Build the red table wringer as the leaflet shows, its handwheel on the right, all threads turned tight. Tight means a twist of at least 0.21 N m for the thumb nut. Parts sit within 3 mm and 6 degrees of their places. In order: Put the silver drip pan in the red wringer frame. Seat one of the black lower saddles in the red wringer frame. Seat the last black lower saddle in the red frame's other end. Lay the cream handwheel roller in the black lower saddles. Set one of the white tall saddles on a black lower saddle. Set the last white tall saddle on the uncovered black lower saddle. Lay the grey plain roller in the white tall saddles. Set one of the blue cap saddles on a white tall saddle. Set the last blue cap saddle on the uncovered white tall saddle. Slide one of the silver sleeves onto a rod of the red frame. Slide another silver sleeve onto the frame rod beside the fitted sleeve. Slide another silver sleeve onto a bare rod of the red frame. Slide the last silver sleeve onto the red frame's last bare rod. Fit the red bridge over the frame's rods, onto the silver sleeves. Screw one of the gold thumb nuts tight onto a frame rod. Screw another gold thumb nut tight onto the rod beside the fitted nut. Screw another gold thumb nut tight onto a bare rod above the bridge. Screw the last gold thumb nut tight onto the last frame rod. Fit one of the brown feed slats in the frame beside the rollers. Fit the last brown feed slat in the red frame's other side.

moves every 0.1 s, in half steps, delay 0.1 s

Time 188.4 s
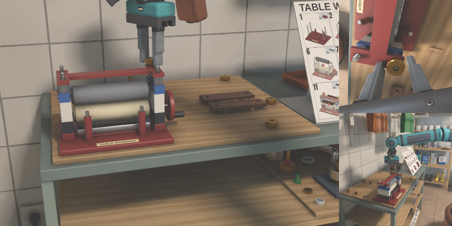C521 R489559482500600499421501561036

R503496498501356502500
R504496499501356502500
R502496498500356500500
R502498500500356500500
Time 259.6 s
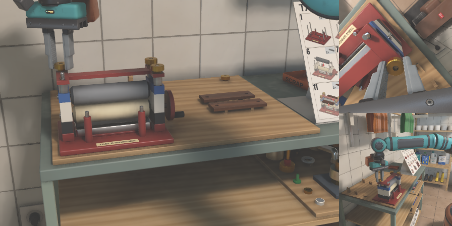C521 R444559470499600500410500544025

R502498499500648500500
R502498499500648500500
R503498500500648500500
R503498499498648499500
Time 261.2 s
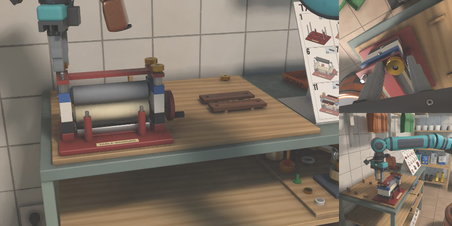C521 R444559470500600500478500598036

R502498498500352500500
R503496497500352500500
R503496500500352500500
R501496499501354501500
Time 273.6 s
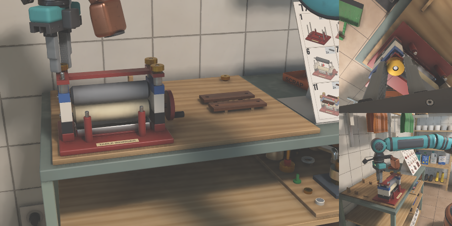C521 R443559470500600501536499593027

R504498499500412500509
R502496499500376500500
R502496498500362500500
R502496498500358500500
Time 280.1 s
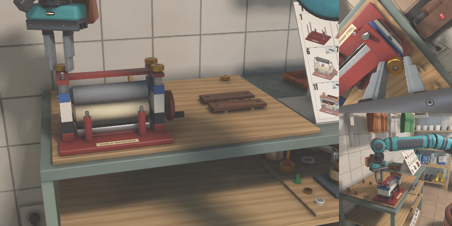C521 R444559470500600499403500526027

R504496499500542500500
R502496499500542500500
R502496499500540500500
R504496498500528500500
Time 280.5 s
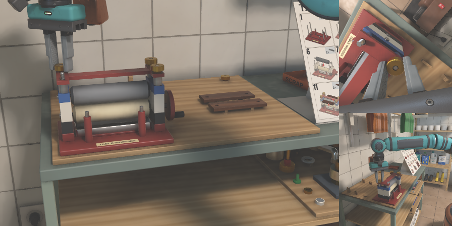C521 R444559470500600499412500548025

hold
hold
hold
hold
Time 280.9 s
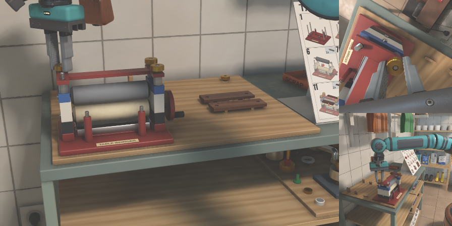C521 R444559470500600499416500554025

R502496499500504500510
R502496499500504500509
hold
hold
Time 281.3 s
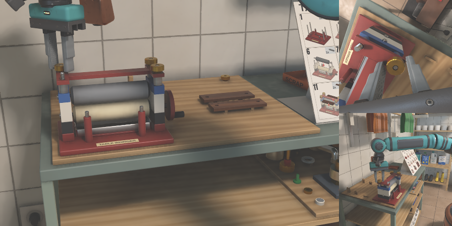C521 R444559470500600499417500555034

R503494498
R503472498
R507450503500498500500
R522452519500484500500
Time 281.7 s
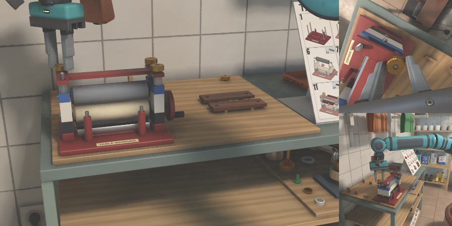C521 R444556470500600499417500555034

R540470538501468502500
R554492551498456501500
R561504558498450501508
R560510560498450501500
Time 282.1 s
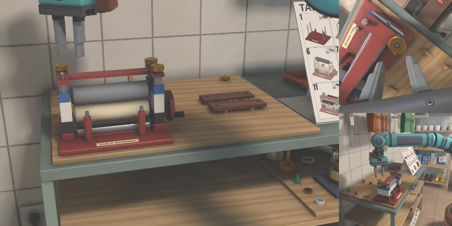C521 R450553477500600499407500537042

R561512562498450501500
R564512561498448501500
R564514560498448500500
R563516560498448500500
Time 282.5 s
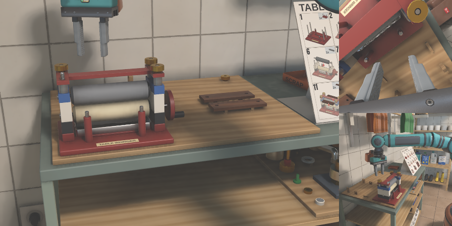C521 R460556487500600497400500509042

R564514560498450500500
R563514561498450500500
R565514562498450500500
R563514560498448500500
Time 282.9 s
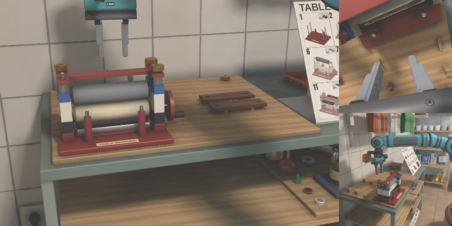C521 R470559497501600496402500481042

R563514561498448500500
R562512561498448499500
R565512561498450499500
R565510561498450499500
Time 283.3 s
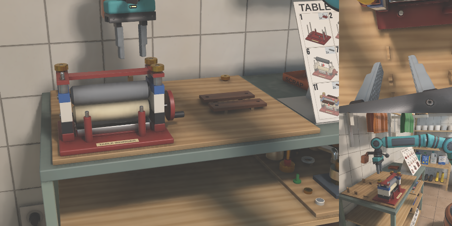C521 R480562507502600495412500453042

R565510561498450499500
R563510561498448499500
R564512561498448499500
R563512561498448499500
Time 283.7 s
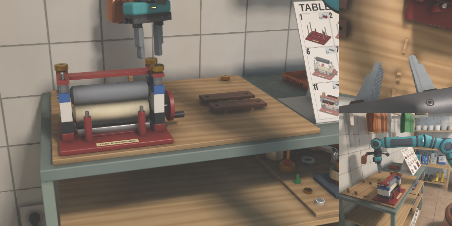C521 R490564517505600495429499430042

R563512562499450499500
R563510562499450498500
R564508562499450498500
R565508563501448497500
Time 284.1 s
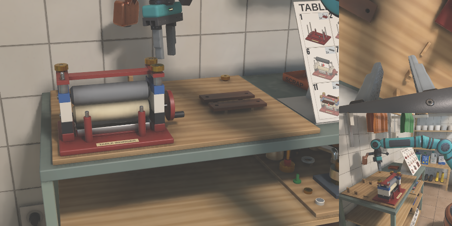C521 R499566527507600495451499413042

R565510562501448497500
R564512563501448497500
R562510562499450498500
R564510562499450498500
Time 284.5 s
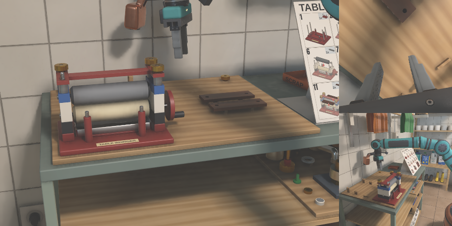C521 R509568537509600498479500402042

R563508562500450498500
R564510563500448498500
R563512564500448498500
R562512562500448496500
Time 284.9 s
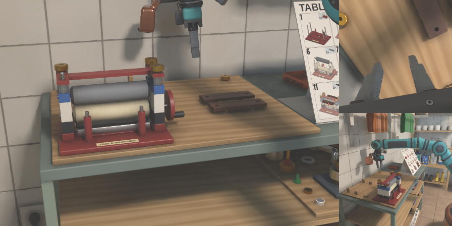C521 R519570547510599500507499400042

R563512563502450496500
R562512562503450496500
R564514563502450498500
R562516564501448498500
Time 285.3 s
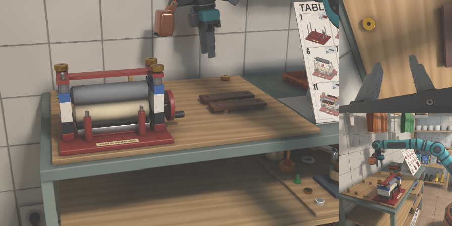C521 R529573558511599504535499406042

R562518562501448498500
R560526561501450498500
R556536556502454497500
R540550541501468498500
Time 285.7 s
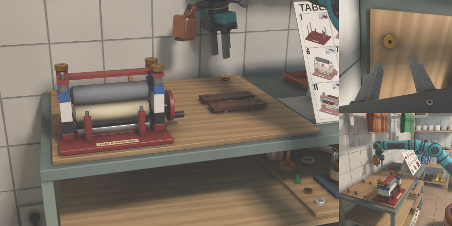C521 R538577568511599507560499420042

R523554522501482498500
R508542506
R503522500
hold
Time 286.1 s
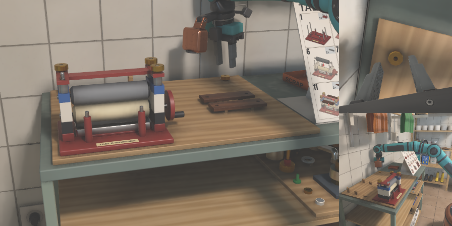C521 R541585571511599508566499425042

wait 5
R499496499
hold
hold
R500498497
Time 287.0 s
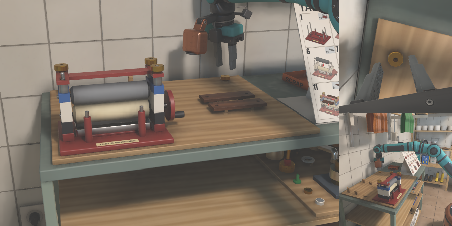C521 R541585571511599508566499425042

hold
hold
R501506499501500501500
R501518499
R501530499
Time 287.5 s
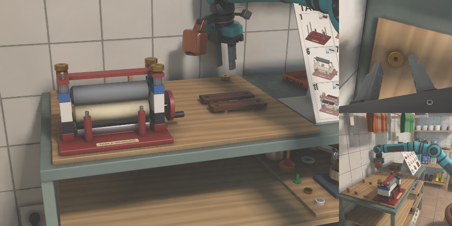C521 R541586571511599509566500425042

R500536497
R500536497
R500530497
R501520499
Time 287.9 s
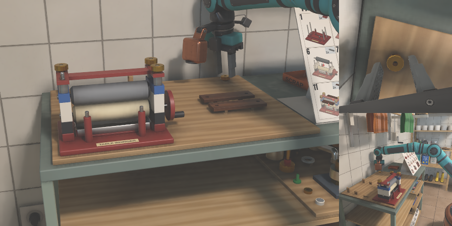C521 R541592571510599509566500425042

hold
R501504499
hold
R501498499500502500480
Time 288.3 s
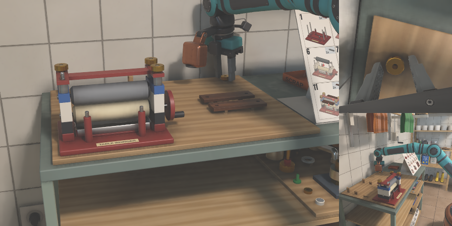C521 R541594571510599509566500425042

hold
hold
hold
R498494496
R494476489500496500494
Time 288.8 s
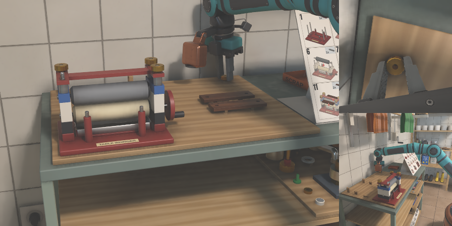C521 R541594571511599509566500424027

R483454477500492500500
R463436451500484500500
R439430424500476500500
R422434402500470500500
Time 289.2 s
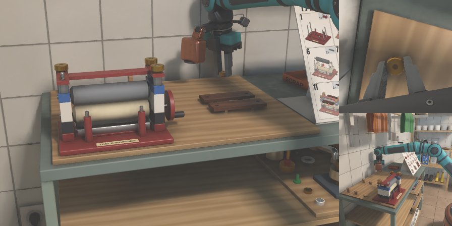C521 R537587566510599509569500428027

R416440392500466500500
R412446388500464500500
R411450386500464500500
R411450387498464501500
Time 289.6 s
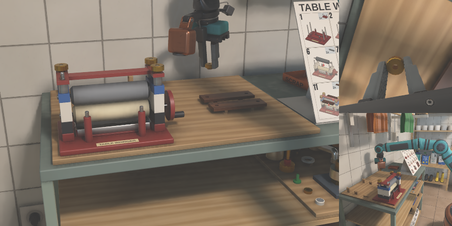C521 R524578550509599511582500442027

R409452385498464501500
R411456385498464501500
R410456385500462500500
R411458385500462500500
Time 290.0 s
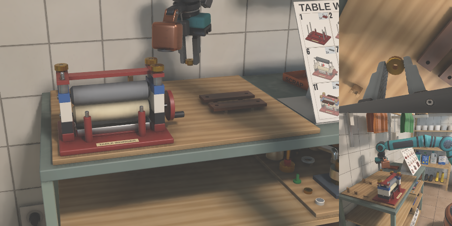C521 R509571531506599513592499460027

R410458383499462503500
R410460383499464503500
R411460384499464502500
R410462383500462500500
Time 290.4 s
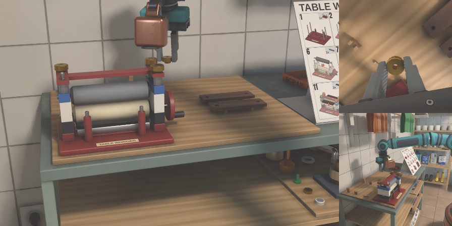C521 R494565513503599514598500480027

R411460384500462500500
R409464382500462500500
R410464384498464500500
R408466383498462500500
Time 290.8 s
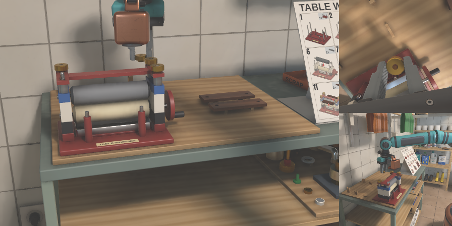C521 R477559492500599514600499504027

R408466382498462502500
R408468381500462502500
R410470382500462502500
R409474382500462500500
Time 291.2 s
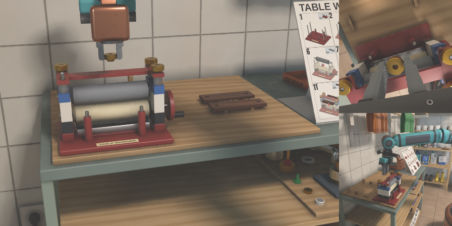C521 R464555476497599514598500522027

R413480387500464500500
R427492404499470502500
R447504429499478502500
R470508457
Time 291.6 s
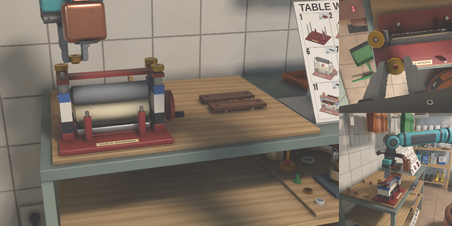C521 R450553459495599513592499540027

hold
hold
R502496496500498500500
hold
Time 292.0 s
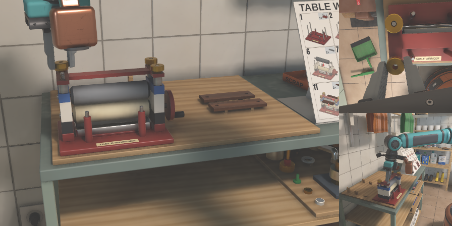C521 R448554455494599513590500544027

hold
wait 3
R504496500
hold
hold
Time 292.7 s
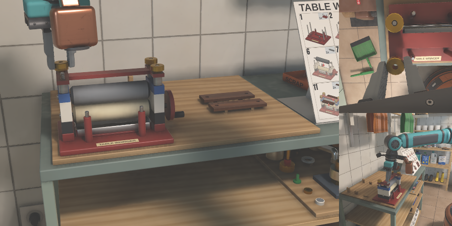C521 R448554455494599513590500544027

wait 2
R502498501
R502502501
R502506501500502500500
R502510501
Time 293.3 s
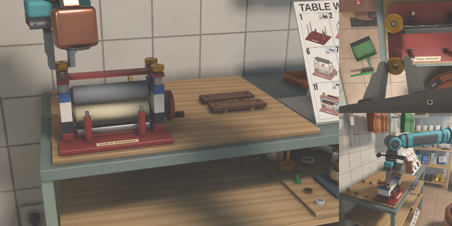C521 R448554455494599513590500544027

R501510498
R501510498
R503510499
R503510499
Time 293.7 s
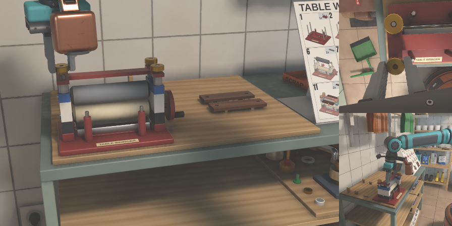C521 R447556455494599513590500543027

R503508499
hold
hold
R503496499
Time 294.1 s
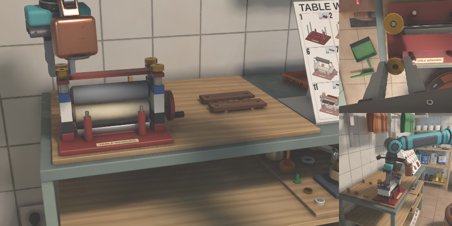C521 R447558455494599513590500543027

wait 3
R503496499500500500510
R503496499500500500509
hold
hold
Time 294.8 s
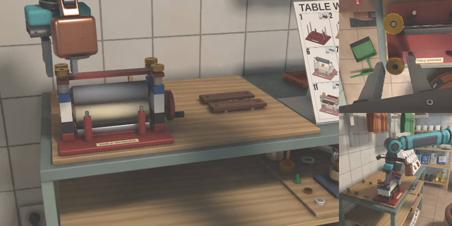C521 R448558455494599512590500543036

hold
R503498499495500497500
R504500497487500494500
R503502499482500491500
R501500498478496491500
R503498499484472492500
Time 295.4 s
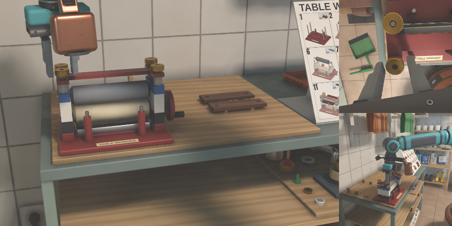C521 R448558455498600506590500543036

R503496499491442496500
R503498499496440498500
R503496499498462499487
R503496500500518500500
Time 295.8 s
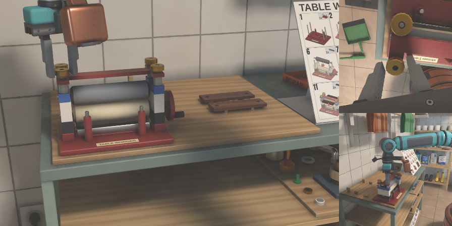C521 R448558455500600500576500565032

R503496500500576500500
R503496500500618500500
R503496499500640500496
R503496499500646500500
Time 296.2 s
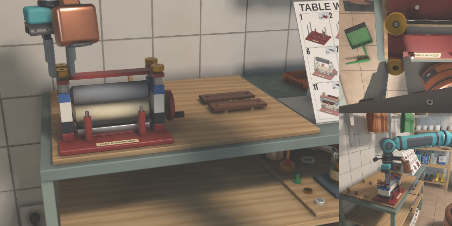C521 R448558455500600500595500531026

R502496498500648500500
R502496500500648500500
R502496500500648500500
R504496498500648500500
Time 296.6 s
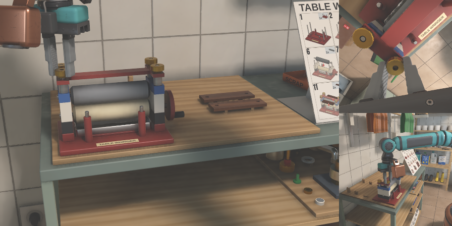C521 R447558455500600500587500451025

R504496499500648500500
R503496500500648500500
R503496499500648500500
R504496499500648500500
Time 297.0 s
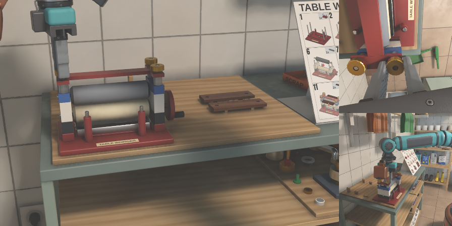C521 R447558455500600500523500403025

R504496499500648500500
R504496498500646500500
R504496499500646500500
R504496498500648500500
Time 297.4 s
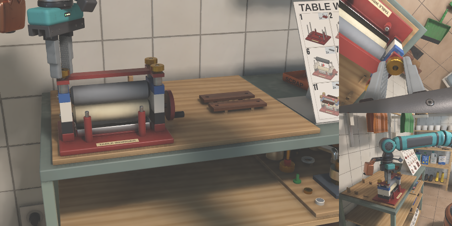C521 R447558455499600500444500417025

R503496497500648500500
R504498498498648499500
R504498497498648499500
R502498499500648500500
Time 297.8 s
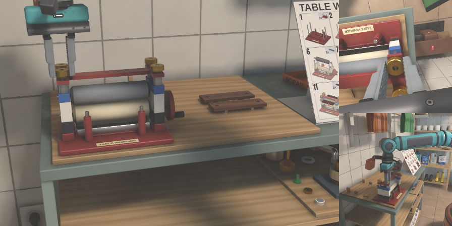C521 R448558455499600500401499485025

R504498498500648498500
R504498497500648498500
R504498499499648498500
R503498498499648498500
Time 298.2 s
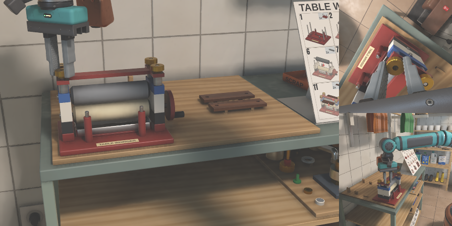C521 R448558455500600500422500563025

R501498499499648499500
R503498499500646500500
R503498499500644500500
R502498498498610500500
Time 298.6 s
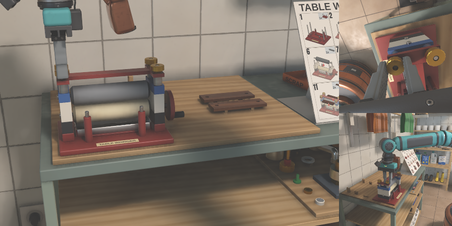C521 R448558455500600501494499600025

R502496498498566500500
hold
hold
hold
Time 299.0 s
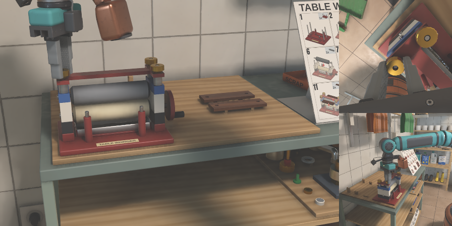C521 R448559455500600500532500595025

hold
R502496499500454500511
R502496499500408500500
R502496499500372500500
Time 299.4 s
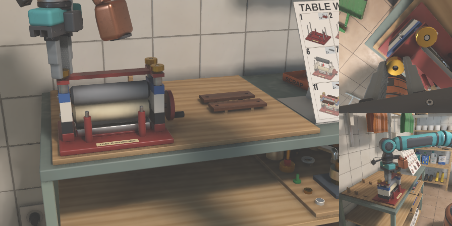C521 R448558455500600500521500598036

R504498499500358500500
R502498498500354500500
R502496499500352500500
R503496499499352502500
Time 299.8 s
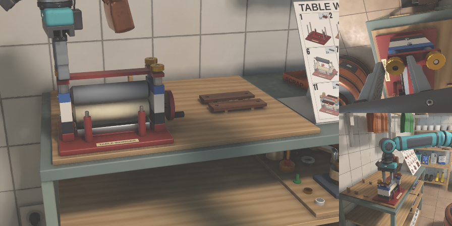C521 R448559455501600500446500584036

R503496500499352502500
R503496497500352500500
R504496498501352502500
R501496498501352502500
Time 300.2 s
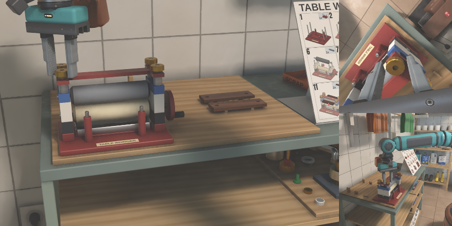C521 R448559455501600500401501517036

R502496500500354502500
R502496500500354502500
R503498499500352500500
R503496499500352500500
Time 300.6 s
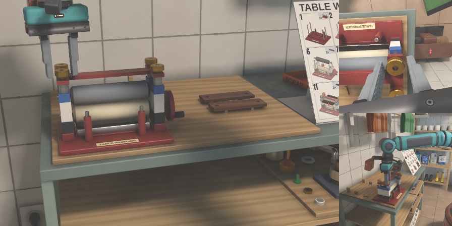C521 R447559455500600500420500439036

R503496497500352500500
R502496499498352501500
R504496498499352503500
R504498499498352502500
